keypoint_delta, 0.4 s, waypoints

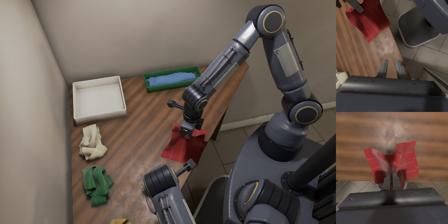R 114 807 524, 0 100 0, 40 0 92, 4. L 33 757 291, 12 94 32, 51 22 -83, 24. Base. Camera 889, 3 78 62, 100 -4 0

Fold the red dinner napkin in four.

R500519500494500485506500513 L500500500500500500500500500 B500500500
